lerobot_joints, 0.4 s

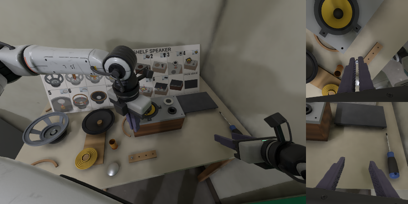R joints 13 40 -21 138 -145 87 23, 444 -175 113, 58 26 -77, 41 -91 0, 60. L joints 93 48 -90 125 -87 90 62, 358 167 147, 0 -1 -100, -26 -97 1, 8. Torso joints 365. Base. Head 18 46. Camera 147 25 536, 66 22 -72, 31 -95 0
{"right_j1.pos": 12.8, "right_j2.pos": 40.4, "right_j3.pos": -20.7, "right_j4.pos": 138.2, "right_j5.pos": -144.6, "right_j6.pos": 86.5, "right_j7.pos": 23.4, "right_grip.pos": 47, "left_j1.pos": 93.2, "left_j2.pos": 47.8, "left_j3.pos": -90.3, "left_j4.pos": 125.0, "left_j5.pos": -86.9, "left_j6.pos": 90.1, "left_j7.pos": 62.2, "left_grip.pos": 6, "t1.pos": 365.5, "forward.pos": 0.0, "left.pos": 0.0, "turn_left.pos": 0.0, "pan.pos": 18.2, "tilt.pos": 45.9}

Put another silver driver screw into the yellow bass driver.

{"right_j1.pos": 12.9, "right_j2.pos": 40.4, "right_j3.pos": -20.7, "right_j4.pos": 138.2, "right_j5.pos": -144.7, "right_j6.pos": 86.6, "right_j7.pos": 23.4, "right_grip.pos": 47, "left_j1.pos": 94.6, "left_j2.pos": 48.6, "left_j3.pos": -89.2, "left_j4.pos": 115.8, "left_j5.pos": -85.4, "left_j6.pos": 92.3, "left_j7.pos": 69.9, "left_grip.pos": 0, "t1.pos": 365.4, "forward.pos": 0.0, "left.pos": -0.1, "turn_left.pos": 0.0, "pan.pos": 18.1, "tilt.pos": 45.9}
